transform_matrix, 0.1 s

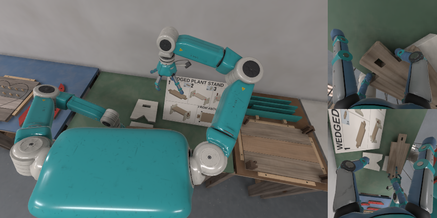R 398 -136 369, 0 0 -100, -74 68 0, 78, tips 0 -46 123, 95 0 110, 0 45 123, -95 0 110. L 275 116 32, -1 -7 -100, 100 -7 0, 76, tips 0 44 123, 93 0 111, 0 -45 123, -96 0 109. Base. Camera -104 -123 878, 57 -1 -82, 2 -100 2
right matrix: -0.676 -0.737 -0.003 0.398 -0.737 0.676 -0.003 -0.136 0.004 0.000 -1.000 0.369; gripper: 0.078; thumb: 0.000 -0.046 0.123; index: 0.095 0.000 0.110; middle: 0.000 0.045 0.123; ring: -0.095 0.000 0.110
left matrix: 0.066 0.998 -0.007 0.275 0.995 -0.066 -0.068 0.116 -0.069 -0.003 -0.998 0.032; gripper: 0.076; thumb: 0.000 0.044 0.123; index: 0.093 0.000 0.111; middle: 0.000 -0.045 0.123; ring: -0.096 0.000 0.109
base: 0.000 0.000 0.000

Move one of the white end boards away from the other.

right index: 0.097 0.000 0.108; middle: 0.000 0.046 0.123; ring: -0.097 0.000 0.108
left matrix: 0.066 0.998 -0.007 0.275 0.995 -0.066 -0.068 0.116 -0.069 -0.003 -0.998 0.033; gripper: 0.074; thumb: 0.000 0.042 0.123; index: 0.097 0.000 0.108; middle: 0.000 -0.043 0.123; ring: -0.097 0.000 0.108
